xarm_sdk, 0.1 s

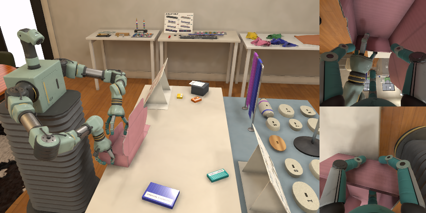R 454 -195 26, 20 0 -98, -84 52 -17, 41, tips 0 -27 147, 22 12 146, -30 16 146. L 475 -101 148, 3 -58 -82, 85 44 -29, 94, tips 0 55 147, 47 -27 147, -48 -27 147. Base. Camera 896 -1204 942, -13 86 -48, 99 14 -2
right.set_servo_cartesian([454.3, -194.7, 25.6, -170.4, 6.0, -120.9])
right.set_gripper_position(246)
right.move_thumb(0.0, -27.1, 146.6)
right.move_index(21.7, 12.2, 146.0)
right.move_middle(-29.5, 16.2, 146.1)
left.set_servo_cartesian([475.4, -101.4, 147.8, -160.6, 30.1, 127.6])
left.set_gripper_position(560)
left.move_thumb(0.0, 55.1, 146.7)
left.move_index(47.2, -26.9, 146.6)
left.move_middle(-47.6, -27.3, 146.8)
base.move(0.0, 0.0, 0.0)

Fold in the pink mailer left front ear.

right.set_servo_cartesian([462.6, -194.3, 27.0, -173.8, 1.7, -121.7])
right.set_gripper_position(316)
right.move_thumb(0.0, -32.1, 146.6)
right.move_index(27.7, 16.2, 147.0)
right.move_middle(-32.5, 19.2, 147.1)
left.set_servo_cartesian([461.7, -49.0, 152.7, -158.7, 31.5, 130.6])
left.set_gripper_position(562)
left.move_thumb(0.0, 54.9, 147.1)
left.move_index(46.8, -26.9, 146.6)
left.move_middle(-47.9, -27.4, 146.7)
base.move(0.1, 0.0, 0.0)
